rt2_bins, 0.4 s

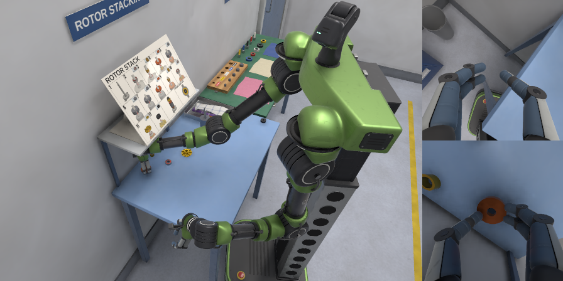R 710 -135 31, 0 -1 -100, -50 87 -1, 36, tips 0 -26 145, 12 28 146, -12 26 146. L 464 262 107, 47 0 -88, 23 -97 12, 24, tips 0 21 146, 12 -20 147, -12 -20 146. Base. Camera 303 767 1153, 6 -71 -70, -99 -10 2

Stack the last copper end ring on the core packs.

0 109 132 129 118 121 130 211 128 128 128 128 128 128 128 128 128 128 128 128 128 128 128 206 128 128 128 128 128 128 128 128 128 128 128 128
